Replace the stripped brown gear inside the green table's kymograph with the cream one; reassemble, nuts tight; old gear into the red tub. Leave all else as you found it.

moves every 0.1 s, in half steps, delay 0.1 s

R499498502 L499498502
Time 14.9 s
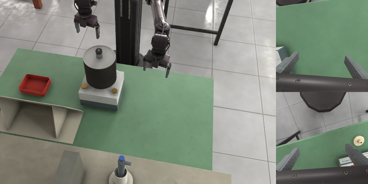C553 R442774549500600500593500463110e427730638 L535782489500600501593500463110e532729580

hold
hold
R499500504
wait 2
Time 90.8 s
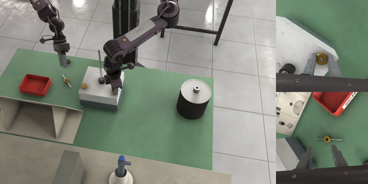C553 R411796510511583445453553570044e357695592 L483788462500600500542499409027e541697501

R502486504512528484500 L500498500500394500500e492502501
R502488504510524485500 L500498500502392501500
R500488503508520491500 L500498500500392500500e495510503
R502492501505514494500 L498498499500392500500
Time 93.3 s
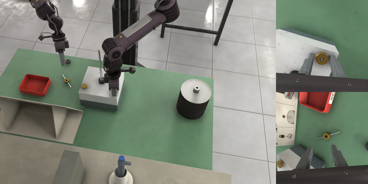C553 R411793511510586451480550584044e357694592 L483788462500600500494500400038e539687499

L503498503499606502500
L503498503499606502500
L503498503500608500500
L503498503500608500500
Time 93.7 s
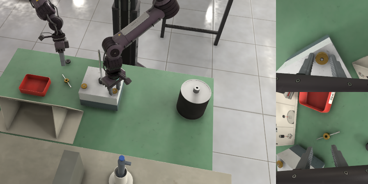C553 R411793511510586451480550584044e357694592 L483788462500600500422500437038e537682499

L502498501499606502500
L502498501499606502500e491492498
L503500503499608502500e497504500
Re498496493 L503500503500606500500e493508499
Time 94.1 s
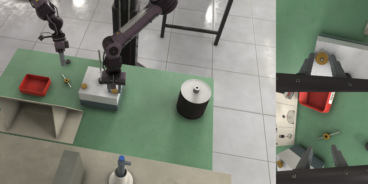C553 R411793511510586451480550584044e356694592 L483788462500600500401500516038e535678499

L502498501500606500500e490502499
L502498501499608502500e496504502
R502500504 L503498503499608502500e499504502
L503498503500606500500e496506499
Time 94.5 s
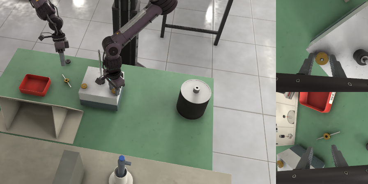C553 R411793510510586451480550584044e356693592 L483788462500600500445500584038e535678499

L503498503500608500500e493502499
L503500503500608500500e493502499
L502498501500600500500e493502499
L502500501502560501500
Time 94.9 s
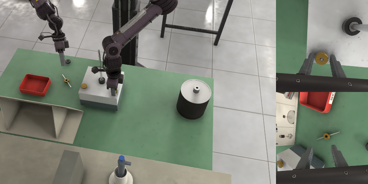C553 R411792511510586451480550584044e356693592 L483788462500600500525500597038e535678499

L502498501502520501500
hold
L503498503499498502478
hold
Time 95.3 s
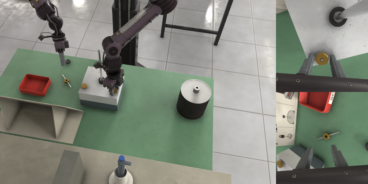C553 R411793511510586451480550584044e356693592 L483788462500600500550500586038e535678499

L503498503500500500500
hold
hold
hold
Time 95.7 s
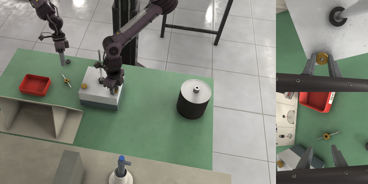C553 R411793511510586451480550584044e356693592 L483788462500600500550500587027e535678499

L503500503500492500500
L503498503500454500500
L502498501500412500500
L502498501500396500500
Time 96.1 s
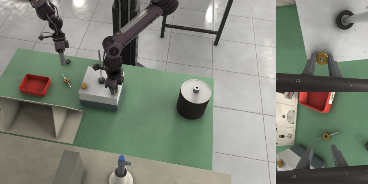C553 R411793511510586451480550584044e356693592 L483788462500600500527500596027e536679499

L502498501500394500500
L502498501501392498500
L502498501501392498500
L502498501500392500500
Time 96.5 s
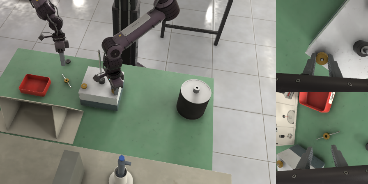C553 R411793511510586451480550584044e356693592 L483788462500600500447500585027e538685499

L502498501500392500500
L502498501500394500500
L502498501500394500500
L502498501500392500500
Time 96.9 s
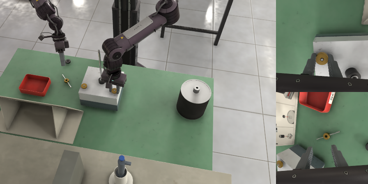C553 R411793511510586451480550584044e356693592 L483788462500600500402500518027e540692499

L502498501500392500500
L502498501500392500500
L502498501500392500500e496510505
L502498501500394500500e492498501
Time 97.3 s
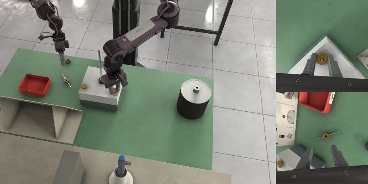C553 R411793511510586451480550584044e356693592 L483788462500600500421500439027e542697500

L500498500500394500500e490496499
L500498500500392500500e490502499
L500498500500392500500e494498500
L500498500502394501500
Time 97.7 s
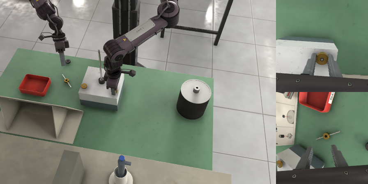C553 R411793511510586451480550584044e356693592 L483788462500600499492499400027e542697501

L500498500502394501500e493500499
L500498500502392501500e491494498
L500498500502392501500e493496499
L500496500502392501500
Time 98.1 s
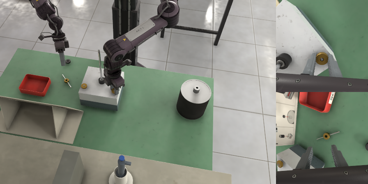C553 R411792511510586451480550584044e356693592 L483788462500600500568500426027e542697500

L500496500502392501500e493502499
L500496500500392500500
L500496500500402500511
L500496500500440500500
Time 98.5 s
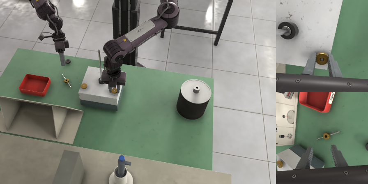C553 R411793511510586451480550584044e356693592 L483788462500600500600500509027e542699501

L500496500499480502500
hold
hold
hold
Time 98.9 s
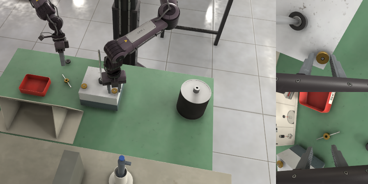C553 R411793511510586451480550584044e356693592 L483788461500600500598500518038e542700501

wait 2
L503500503500546500500
L503500503500592500500e491478495
L503498503500606500500
L503498503500608500500
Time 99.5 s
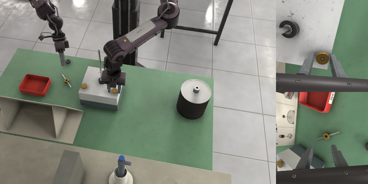C553 R411793511510586451480550584044e356693592 L483788462500600500598500483038e542697501

L503500503500608500500
L502498504499606502500e490474494
L503498503499606502500
L503498503500608500500
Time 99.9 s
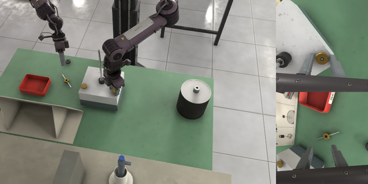C553 R411793511510586451480550584044e356693592 L483788462500600500553500415038e541692499

L503498503500608500500
L503498503502606501500
L503500503502606501500e484476500
L503500503499608502500
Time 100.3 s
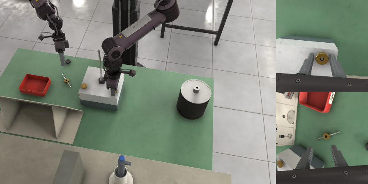C553 R411793511510586451480550584044e356693592 L483788462500600501473501404038e539687499

L503498503499608502500
L503498503499606502500e482472500
L503498503499606502500
L502500501500606500500e482486500
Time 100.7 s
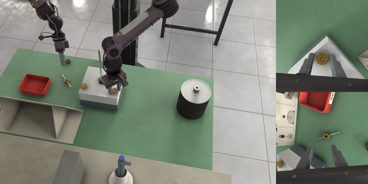C553 R411792511510586451480550584044e356693592 L483788462500600500411501455038e536681499

L503500503502606501500e490498499
L503498503500608503500e497498500
L502496501500608503500e493496499
L503500503500608500500e493508499
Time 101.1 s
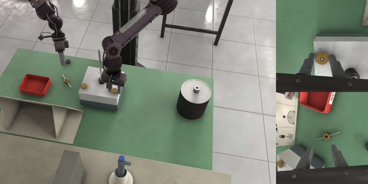C553 R411792510510586451480550584044e356693592 L483788462500600500406500535038e535678499

L502500501499606502500e498510499
L503500503500606503500e500504497
L503498503500608503500e496500502
L503498503499608502500e493500502
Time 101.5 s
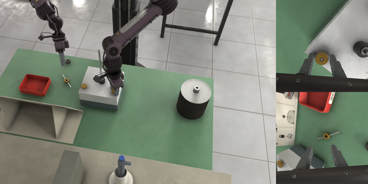C553 R411793511510586451480550584044e356693592 L483788462500600500463500593038e535678499

L503498503500606500500e491500498
L503498500500598500500
L503500503500562500500
L502496501
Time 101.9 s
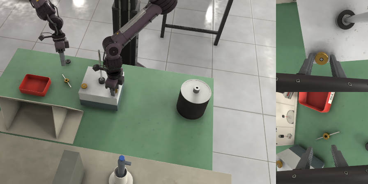C553 R411793511510586451480550584044e356693592 L483788462501600500547500589038e533676499

hold
L502498501502500501478
hold
L503500503
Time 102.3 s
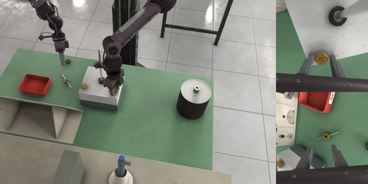C553 R411793511510586451480550584044e356693592 L483788462500600501550499587038e533676499

hold
hold
hold
L505498504500492500500
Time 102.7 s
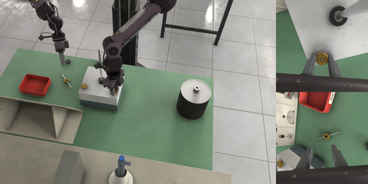C553 R411793511510586451480550584044e356693592 L483788461500600501550499587027e533676499

L503498503500454500500
L502498504500412500500
L503498503498396499500
L503498503500394497500
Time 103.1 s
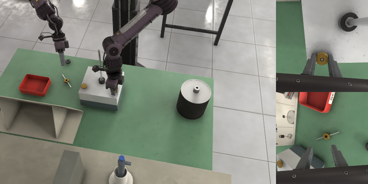C553 R411793511510586451480550584044e356693592 L483788462500600500517500599027e535679499

L503498503501392498500
L503496503500392500500
L502496501500392500500
L502496501500392500500
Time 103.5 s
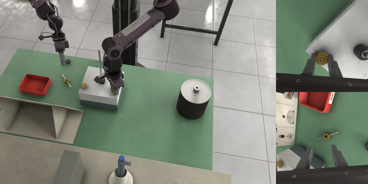C553 R411793511510586451480550584044e356693592 L483788462500600500439500579027e539685499

L502496501500392500500
L502496501501394498500
L502496501501394498500
L503496500500392500500
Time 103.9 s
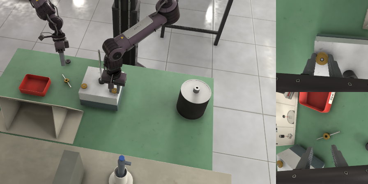C553 R411793511510586451480550584044e356693592 L483788462500600500400500508027e540692499

L503496500498392499500
L503496500500392497500
L504496501501394498500e492504501
L504496501501394498500e493496499
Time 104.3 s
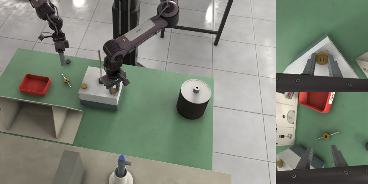C553 R411793511510586451480550584044e356693592 L483788462500600500427500431027e541697501

L504496501501392498500e493496499
L504496501501392498500e490496499
L504496501501392498500e492500501
L504496501501392498500e490500499
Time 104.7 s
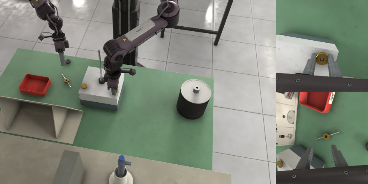C553 R411793511510586451480550584044e356693592 L483788462500600500502500400027e542697500

L504496501501394498500e490500499
L503496503501394498500e490496499
L503496503501392498500e490496499
L503496503501392498500e492496501
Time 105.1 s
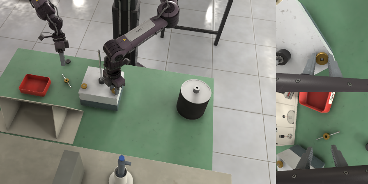C553 R411793511510586451480550584044e356693592 L483788462500600500582500442027e542697500

L503496503501394498500
L503496503500402500511
L503496503500438500500
hold
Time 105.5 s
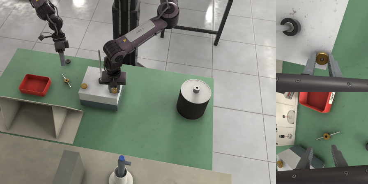C553 R411793511510586451480550584044e356693592 L483788462500600500600500509027e542699501

hold
hold
hold
hold
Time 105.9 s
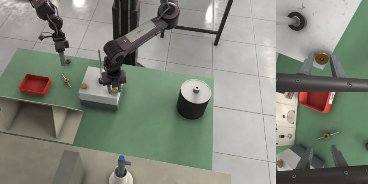C553 R411793511510586451480550584044e356693592 L483788462500600500598500517038e542699501

hold
L502498501500546500500
L503498503499592502500e491478492
L502498504499606502500
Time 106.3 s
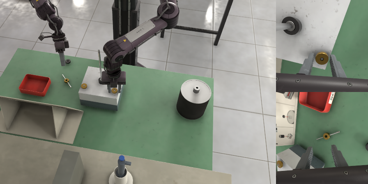C553 R411793511510586451480550584044e356693592 L483788461501600500600499493038e541698501

L503500503500606500500
L503500503500608500500
L502498501499608502500
L502498501499606502500e487474494
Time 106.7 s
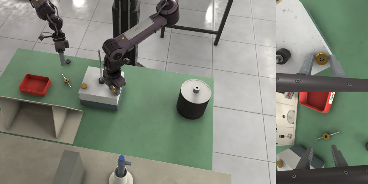C553 R411793511510586451480550584044e356693592 L483788462500600500562500421038e541693500

L503498503500606500500
L502498504500608500500
L503498503499608502500
L503498503499606502500e487474497
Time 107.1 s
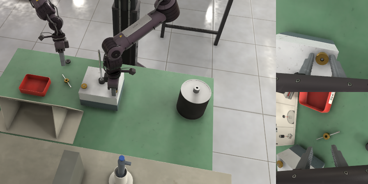C553 R411793511510586451480550584044e356693592 L483788462500600500473500404038e539686499

L503498503500606500500
L502498501500608500500
L502498501499608502500e482474500
L503500503499606502500
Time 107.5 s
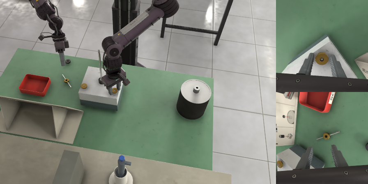C553 R411793511510586451480550584044e356693592 L483788462500600500416500446038e537682499

L503498503499606502500e487484499
L503500503500606500500e493502499
L503498500500606500500e496510499
L503498503500608503500e500506500
